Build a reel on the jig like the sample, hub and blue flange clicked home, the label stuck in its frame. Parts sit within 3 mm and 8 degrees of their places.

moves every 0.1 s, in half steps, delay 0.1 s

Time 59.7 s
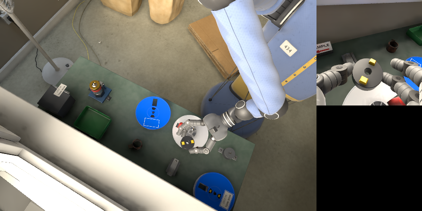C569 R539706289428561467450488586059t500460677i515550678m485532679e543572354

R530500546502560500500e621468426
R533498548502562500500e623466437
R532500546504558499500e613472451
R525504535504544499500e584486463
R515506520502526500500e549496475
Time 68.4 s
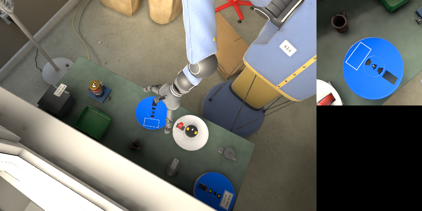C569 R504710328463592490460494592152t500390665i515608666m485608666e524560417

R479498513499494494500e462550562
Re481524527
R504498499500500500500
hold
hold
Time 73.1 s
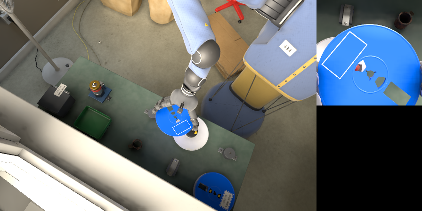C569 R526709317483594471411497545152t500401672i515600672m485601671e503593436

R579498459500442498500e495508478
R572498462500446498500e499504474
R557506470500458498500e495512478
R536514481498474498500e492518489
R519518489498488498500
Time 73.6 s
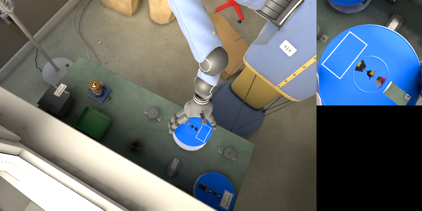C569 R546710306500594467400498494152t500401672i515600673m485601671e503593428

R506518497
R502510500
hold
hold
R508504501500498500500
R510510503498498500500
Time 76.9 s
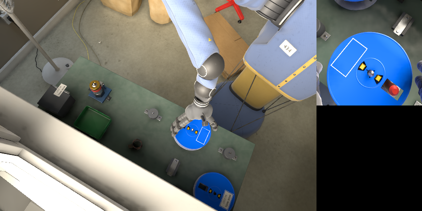C569 R549715305501593464400498492152t500401673i515598674m485599674e501598426

R504484501491530509500t500511502i500487503m500485503
R504490501489534509500i500487501m500488501
R506490499487536512500t500501500i500488500m500488500
R506492501485538512500i500489500m500488500e516474455
R506492503487536512500t500504500i500488500m500489500e521468445
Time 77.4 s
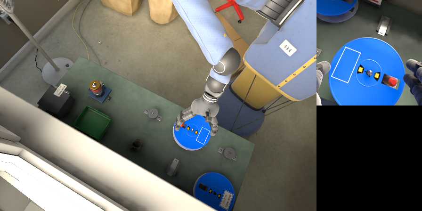C569 R549712306482588457403491522142t500413677i515578678m485578678e503593422

R504492501487536512500t500511500i500488500m500489500e527466430
R504492501487538512500t500512500i500488500m500488500e533462415
R506492501487538512500t500511500i500495500m500495500e544458401
R506492499487538512500t500509500i500495500m500495500e554456390
R506492499487538512500t500509500i500497500e565456382
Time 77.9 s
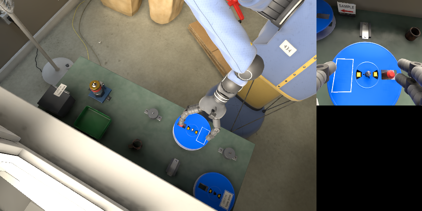C569 R548709306458580456417487555114t500427677i515564678m485563678e512582401

R506492501487538512500t500509500
R506492501490538513500t500502500i500496500m500496500
R504494499490538513500t500516501i500485500m500485500e591470377
R504494499489538511500t500503500i500499500m500499500e604464387
R504494501489534509500t500514500i500492500m500492500e612458403
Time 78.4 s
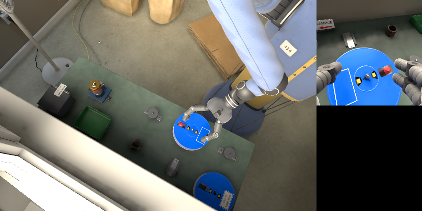C569 R549708306439571464440488579099t500436677i515558678m485557678e533571369

R504492501493526509500t500496499i500508500m500508500e595464427
R504494499495518507500t500496499e564478453
hold
hold
hold
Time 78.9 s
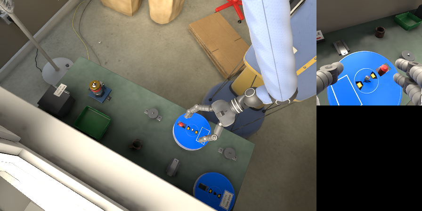C569 R549706306428564473458491590099t500439677i515560678m485560678e554563353

hold
R504504499e511498491
R504512499e524494483
R504522499e535494473
R502528502e542496468
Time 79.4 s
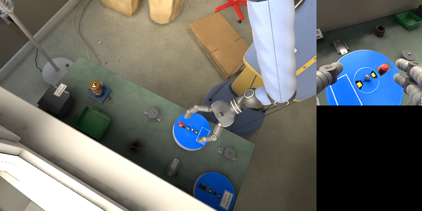C569 R549709306428564473458491590100t500438676i515560678m485560678e557562350

R500530502502500500500e544498466
R502528500e527510472
R502522500
R500518502
R500522502
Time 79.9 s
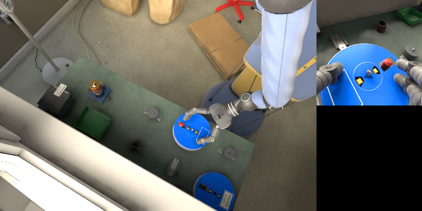C569 R548715306428564473458490590100t500438676i515561678m485560678e567562342

R500526500
R500528500
R498530500t500500501
R498530502
Rt500499501
R500522502
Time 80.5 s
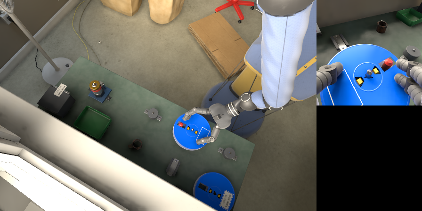C569 R548716306427563472457491590100t500438676i515561678m485561677e567564341

R500514502m500499502
R500506502
R502498502
R502498502
Rt500500501
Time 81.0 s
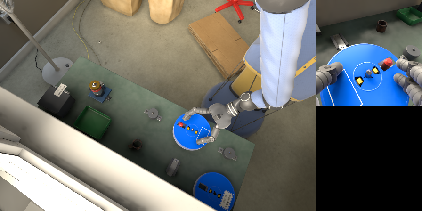C569 R548715306428564473458491590100t500438677i515561678m485560678e566563343

hold
hold
R500476500t500508500i500492500m500493500
R496452501t500512499i500489500m500490499e494462543
R476438501496502497500i500488500m500490499e469454575
R456440500489504493500t500507499i500488500m500489499e443456600
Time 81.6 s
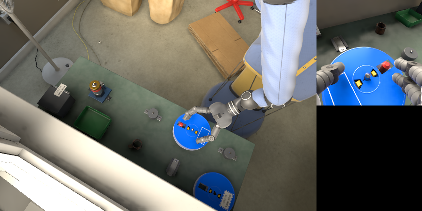C569 R548711306428564473458490590089t500444677i515555678m485555679e566558347

R436442500487504490500t500505500i500488500m500488500e435456621
R427444497484504488500t500511500i500488500m500488500e429466634
R425442498484506488500t500511500i500488500m500488500
R422450502484506488500t500512500i500488500m500488500
R418456505482504488500t500512500i500488500m500488500
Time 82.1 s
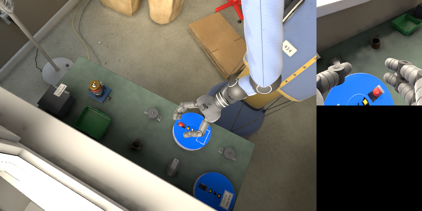C569 R530696306433567469462505592058t500457677i515538678m485539678e550548380

R414460507482504488500t500512500i500494500m500495500e418524644
R413468511482506486500t500505500i500495500m500495500e424534641
R413474513482506486500t500505500m500496500e427546637
R409478516480506486500t500511496i500490497m500490497e431556638
R406480520480506488500t500502500i500499500m500499500e437564637
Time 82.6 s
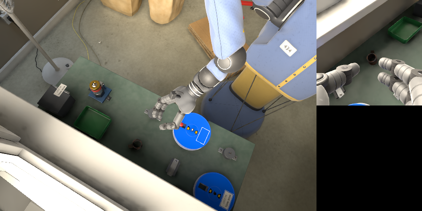C569 R506687308440570461469524592034t500470677i515527678m485528678e529554418

R401482527480506486500t500500501m500500501e443572637
R397484532480506486500t500496502e452578638
R396484536478506487500e459584634
R394488540478506485500e466588627
R385490547478508485500e472594627
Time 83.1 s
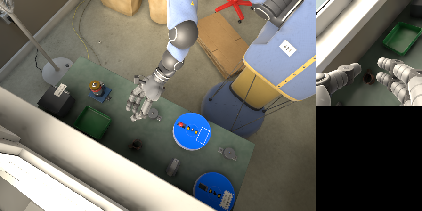C569 R478683316446570452479544587030t500473677i515525678m485525679e516572453

R382494556478508485500e478604622
R381496562476508483500e485606615
R382498568476508483500e494600606
R388502571478508485500e498594589
R398506568478506487500e498602577
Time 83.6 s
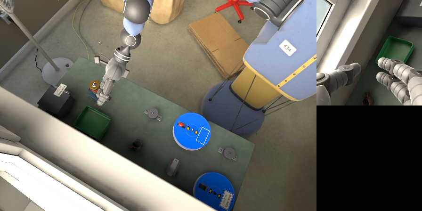C569 R446683331454567441495564577030t500473677i515526678m485525679e512596484

R402508569480506486500e497612569
R405512573480508486500e501596556
R406522579480508486500e506572546
R408532583480508486500e507560537
R409544587480508486500e506554529
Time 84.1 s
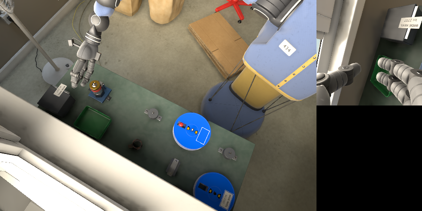C569 R418687351459561432509577563030t500473677i515526678m485525679e513620501

R411552586480506488500e503548520
R425556576483506490500e499540510
R442558562487506492500
R465558539491504495500
R486556516e491538493
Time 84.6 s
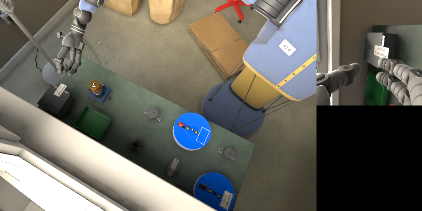C569 R396702372462554425522584549030t500473677i515526678m485525679e514632506

R501546504e491532491
R502534502500502500500e493524493
R502514500
R504504501
hold
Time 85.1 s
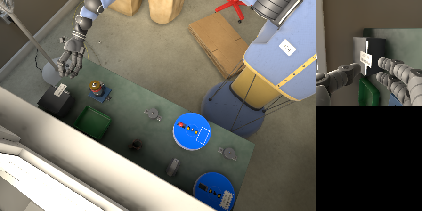C569 R394714375462553424524585548030t500473677i515526678m485525679e512638506

hold
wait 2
R502494500
hold
R502494498
hold
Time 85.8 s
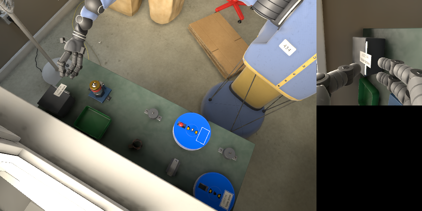C569 R394714375462553424524585548030t500473677i515526678m485525679e513638506

hold
hold
R502500498t500505500i500495500m500494500
R499504492e490510485
R496514482500498500500t500505500i500494500m500494500e485512476
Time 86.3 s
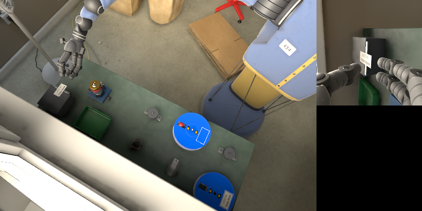C569 R393714374462553424524585548026t500475677i515524678m485523679e512638505

R493522477500496500500t500505500i500494500m500494500e479516466
R490520471t500505500i500495500m500494500e479516464
R490516471t500505500i500494500m500494500e479520464
R492508473t500505500i500494500m500493500e482520468
R493504477t500505500i500494500m500493500
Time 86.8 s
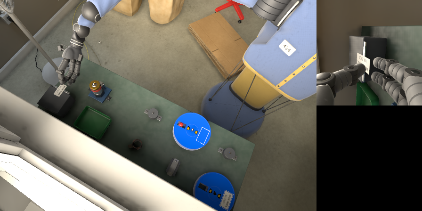C569 R390720367463553424523585548010t500482677i515516678m485514679e508642499

R496500482t500505500i500494500m500493499
R496496488t500505500i500494500
R499496496t500505500
Rt500502499i500499499
Rt500504497i500498498m500495498
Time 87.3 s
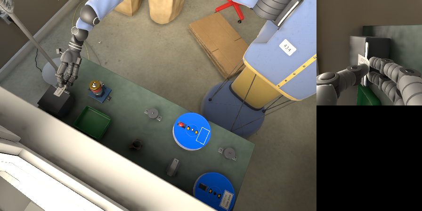C569 R389721364463553424523585548000t500488677i515509679m485509678e506643495

Rt500507496i500495497m500492497
Rt500507497m500493497
hold
hold
R502490500
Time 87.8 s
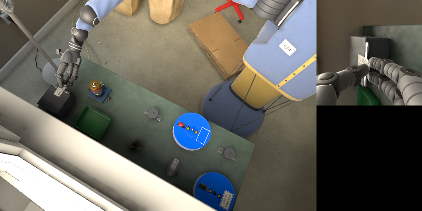C569 R389721364463553424523585548000t500488676i515508677m485507678e506643495

R502482500
R502470500
R504460499
R504460499
R504464499
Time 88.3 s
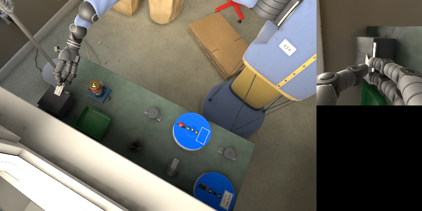C569 R389715363463553424523585548000t500489676i515508677m485507678e507642496

R509462493
R520454483502498500500
R545448462506498497500
R569446439507500495500
R585440422509502495500e493468481
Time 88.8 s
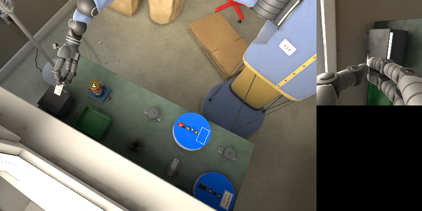C569 R395704358464555425524583550000t500489676i515508677m485507678e507639497

R592438417511502494500e490460471
R596440417513500494500e487462463
R602448416513498494500e484462454
R606460419513500492500e486458453
R611468423513500492500
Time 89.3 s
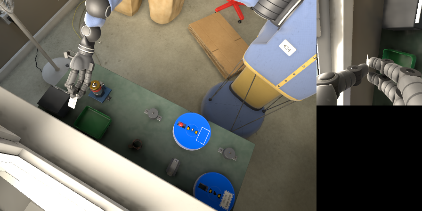C569 R421690335466565432528576558000t500489676i515508677m485507678e505629490

R615472426513500492500
R618476428513500492500e486458439
R622480431515500492500e487452433
R625484437515500492500e489454431
R627486441515500492500e490454427
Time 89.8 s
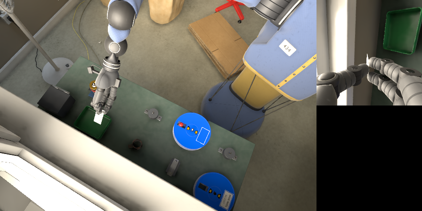C569 R452685316470575441534566567000t500489676i515508677m485507678e502617475

R628486445515500492500e494452422
R631490451515500492500i500497499m500493497e497450420
R633494454515500492500e499452419
R636496460515500492500e503454415
R637500466517500492500e505456413
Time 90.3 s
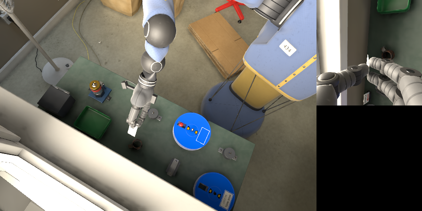C569 R487683303475583451538555574000t500489676i515508678m485507677e501603455

R636504472517500492500e509456414
R638506478517500490500e511460416
R637514486517500490500e515464415
R636520490517500490500
R630532495517500492500
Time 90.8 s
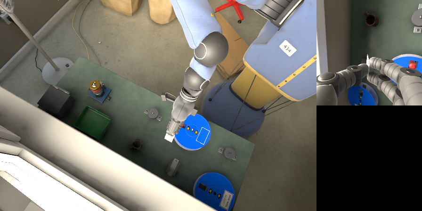C569 R524686297481591464542541581000t500489676i515508678m485506677e504590430

R627546501517500492500
R620556506515500490500e511500418
R608556508513500490500e512504424
R582544507511500492500
R553528505
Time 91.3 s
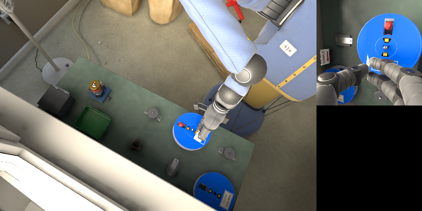C569 R553698298486596476545528585000t500489676i515508678m485506677e509586406

R527512503504498497500
hold
hold
hold
R504498499
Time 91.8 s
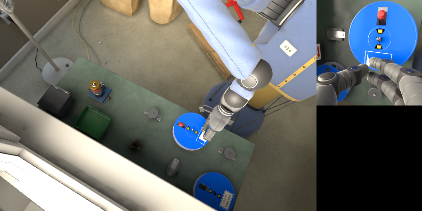C569 R559702299488597479545524586000t500489676i515508678m485506677e510587401

hold
R504500499
hold
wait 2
R502502498502502498500
R499508494504502497500
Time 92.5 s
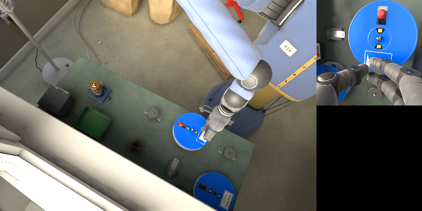C569 R560703299489597479545524586000t500489676i515508678m485506677e509587400

R497514492
R497516492
R502514502
R508510511
R510508517
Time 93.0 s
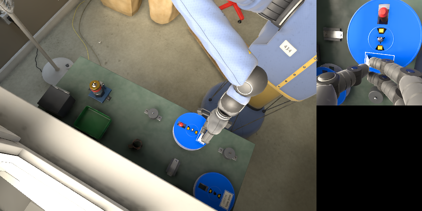C569 R559707298490598481546522586000t500489676i515508678m485506677e509590398

R510508515
R510510513
R509512511
R507510509
R507506505
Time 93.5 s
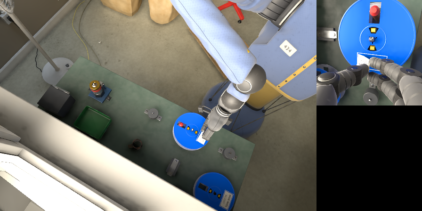C569 R561710301489598480546522586000t500489676i515508678m485506677e508592399

R504502503
hold
hold
R504498499
R504498499502500500500e500498502
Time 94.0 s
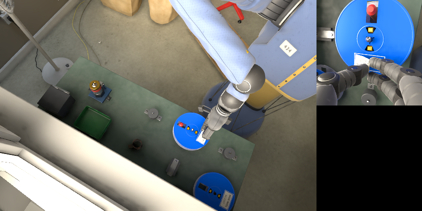C569 R561711302490598480546522586000t500489676i515508678m485506677e507593399

R502500500509496495500e501500496
R502502500517492492500
R500504498523494489500
R499506496528498486500
R501506494530500486500e514504452
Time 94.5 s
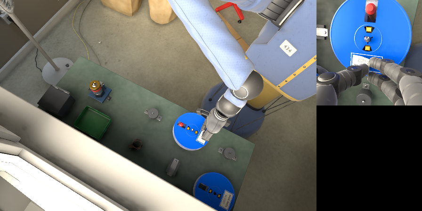C569 R561712303494599489544512589000t500489676i515508678m485506677e508592395

R501508494528500486500e525486448
R501508496528500486500e533476443
R501508496529500488500e530488440
R499508494525500489500e525502442
R499510494521500489500e527498446
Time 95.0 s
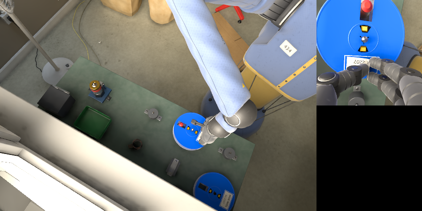C569 R561715302509598519543479588000t500488676i515508678m485506677e515589381

R500508498513500494500e525488462
R502506502e517488480
R503506504e507496493
hold
hold
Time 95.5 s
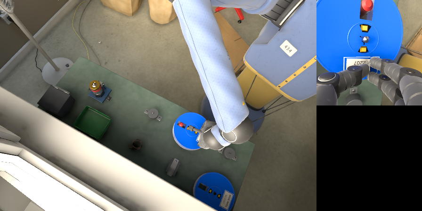C569 R561716301514595529542468585000t500490675i515509678m485507678e521586373

hold
Rt500497499i500503500m500503500
hold
hold
Rt500495501i500503500m500503500
Rt500493502
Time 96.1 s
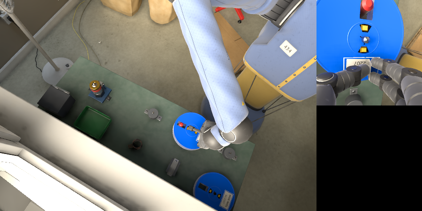C569 R561717301514595529542468585000t500489673i515512678m485509678e521586373

Rt500491504i500503500m500503500
Ri500503500m500503500
hold
hold
Ri500503500m500503500
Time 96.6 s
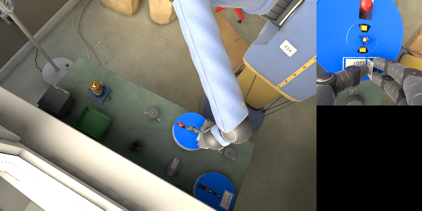C569 R561716302514595529542468585004t500488674i515516678m485513678e521586373

hold
hold
Rt500496503i500503500m500503500
hold
Rt500495503i500503499m500503499
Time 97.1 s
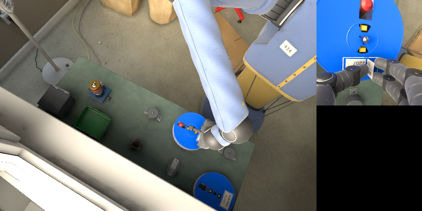C569 R561716301514595529542468585007t500488674i515519678m485516678e521586373

Rt500493503i500503499m500503499
Rt500490504i500503500
Ri500505500m500504500
Ri500505501m500505501
Ri500505501m500505501
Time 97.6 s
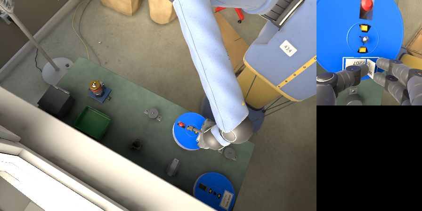C569 R561716301514595529542468585011t500488675i515523677m485520677e521586373

Rt500490504i500505501m500505501
Rt500490503i500505500m500505500
Ri500504500
Ri500504500m500504500
Ri500505500m500505500
